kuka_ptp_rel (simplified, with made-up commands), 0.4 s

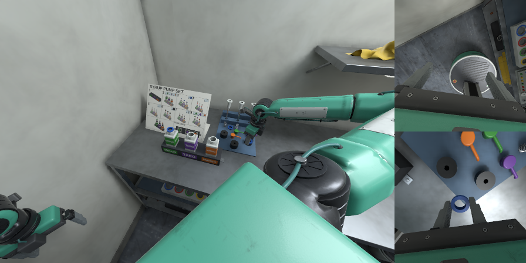R joints 63 110 -86 122 -94 67 9, 303 -576 102, 1 0 -100, 8 -100 0, 36. L joints 53 53 -60 128 73 -102 68, 436 232 120, 0 0 -100, 0 -100 0, 110. Torso joints 680. Base. Head -40 44. Camera 115 -53 635, 55 -46 -70, -64 -77 0

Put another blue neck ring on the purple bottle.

R: PTP_REL {A1 2.48, A2 -9.71, A3 11.21, A4 3.03, A5 2.12, A6 13.20, A7 14.56}
R: GRIP(30.2)
L: PTP_REL {A1 0.00, A2 0.06, A3 0.04, A4 0.13, A5 0.03, A6 -0.01, A7 0.06}
